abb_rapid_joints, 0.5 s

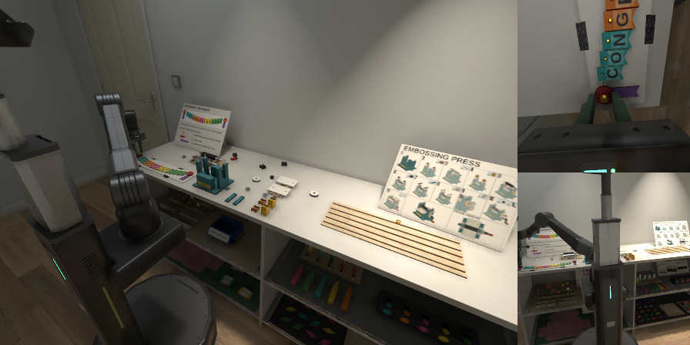R joints -60 65 40 0 75 151, 466 581 37, 0 0 -100, -100 1 0, 28. Torso joints 401. Base. Camera -317 -758 654, 75 44 -49, 51 -86 1
MoveAbsJ [-60.2,65.2,40.2,0.2,74.6,150.7], vmax, fine, tool0;
g_MoveTo 28.2;
Set_torso [400.8];
Set_base [0.0,0.0,0.0];

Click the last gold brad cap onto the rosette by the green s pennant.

MoveAbsJ [-55.2,53.4,55.4,0.2,71.2,145.6], vmax, fine, tool0;
g_MoveTo 31.2;
Set_base [0.0,0.2,0.0];
